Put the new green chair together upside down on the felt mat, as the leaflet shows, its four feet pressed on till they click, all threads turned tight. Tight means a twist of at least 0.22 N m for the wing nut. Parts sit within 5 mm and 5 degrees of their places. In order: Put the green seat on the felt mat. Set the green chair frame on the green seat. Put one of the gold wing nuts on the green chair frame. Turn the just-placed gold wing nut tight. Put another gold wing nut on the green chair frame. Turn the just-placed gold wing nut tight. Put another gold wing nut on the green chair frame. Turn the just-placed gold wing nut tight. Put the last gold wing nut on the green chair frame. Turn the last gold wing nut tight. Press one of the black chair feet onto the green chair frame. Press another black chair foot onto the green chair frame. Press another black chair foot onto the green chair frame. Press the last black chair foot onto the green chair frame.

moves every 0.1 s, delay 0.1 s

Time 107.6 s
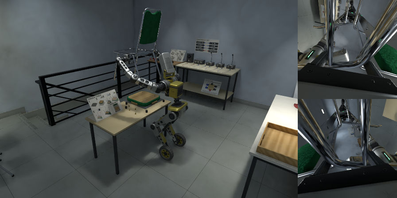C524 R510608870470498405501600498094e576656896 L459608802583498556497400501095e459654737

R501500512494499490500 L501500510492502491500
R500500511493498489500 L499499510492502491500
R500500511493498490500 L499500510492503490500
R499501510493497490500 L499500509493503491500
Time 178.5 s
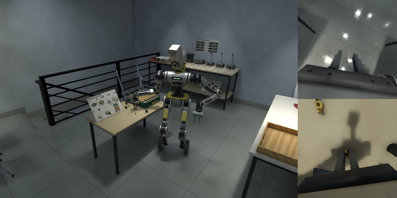C524 R456778793500600500401500515014e526716808 L627757664478585452410500543034e698696730

hold
R500488499e499494510
R500476497499499501500e499489517
R501472489498494503500
R501473477496488506500
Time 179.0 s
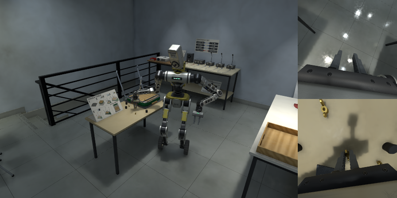C524 R456772792499600499401499514014e526714812 L627757664478585452410500543034e698696730

R501474465494482509500
R500474455492478511500
R500474449492475512500e501500500
R499474446491473511500e495502498
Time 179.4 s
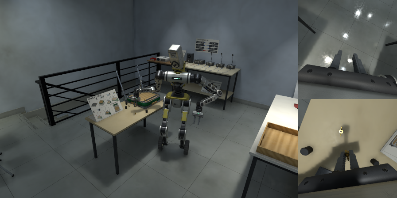C524 R456760775486598487402484485014e528712814 L627757664478585452409500543034e698696730

R498473445490473509500e485501497
R497472445491473506500e475501495
R496471446492474503500e463501490
R498472447493476498500e455500485
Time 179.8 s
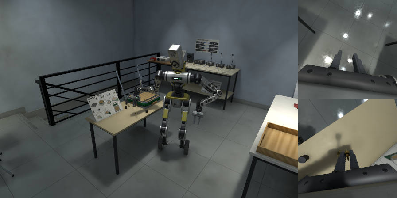C524 R456747750484593468419468451014e522713813 L627757664478585452409500543034e698696730

R507477448496480491500e452499478
R519485452501485487500e455499472
R533498462507493488500e469499479
R545511472511499492500e481497488
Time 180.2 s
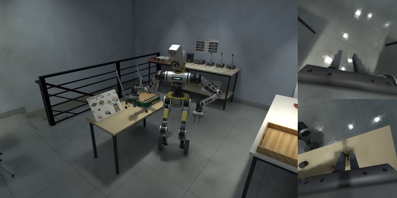C524 R461739728506593464431478431014e502712803 L627757664478585452410500543034e698696730

R549518478512502497500e488497492
R549520480512503500500e487496490
R550520481512503502500e478493485
R549521483512503504500e477496476
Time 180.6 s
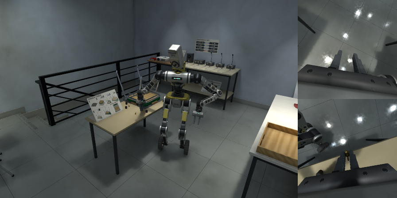C524 R483747719508598482429494430014e494711798 L627757664478585452409500543034e698695730

R544519486511502504500e484501470
R536515488509502504500e491504468
R524510492506501503500e495503476
R514505495503500501500e497502486
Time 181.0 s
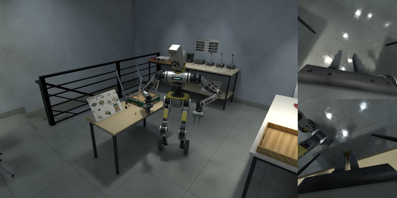C524 R501755713501600498427499432014e487711785 L627757664478585452409500543034e698696730

R506502498501500500500e499501494
Re500500498
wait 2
B500500499
B500500493
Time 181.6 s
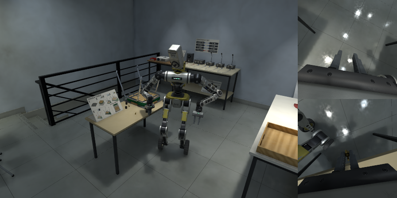C524 R503756712500600500427500432014e486711782 L627757664478585452410500543034e698696730

B500500483
B500500470
L499500500 B500500458
B500500448
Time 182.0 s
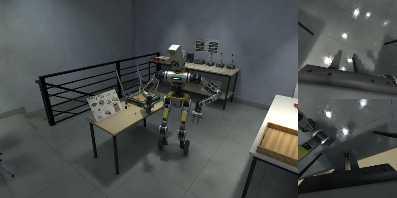C524 R501756716500600500423500436014e487711787 L622757663475585454412500547034e696696724

R500500501 B500500440
B500500433
L499500500 B500500429
B500500426
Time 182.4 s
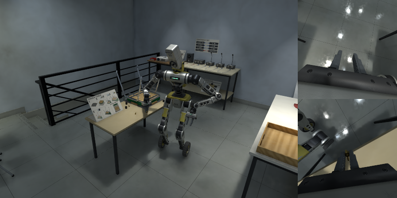C524 R494756733500600500413500451014e493711805 L602757658467585459422500562034e687696705

B500500426
B500500427
B500500431
B500500438
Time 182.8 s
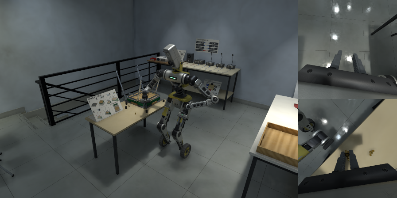C524 R489756756500600499404500472014e505711826 L577757658459585467438500579034e670696684

B500500446
B500500455
R500500500501500500500 B500500466
L501500499 B500500478
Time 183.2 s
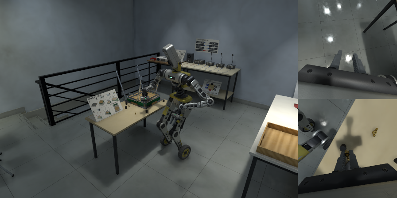C524 R489756773500600499401500489014e516711839 L559757661454585475453500588034e655696671

R500500499 B500500490
R500500499 L501500500
hold
hold
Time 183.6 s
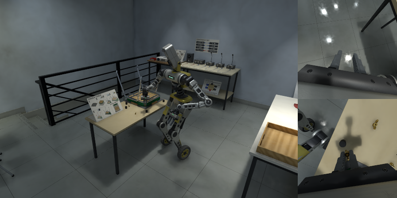C524 R489756777500600500400500493014e519711841 L555757662453585477456500590034e652696669

hold
R508489502498503497500e495491510
R517477506495507494500e491480522
R526469515494514490500e496470535
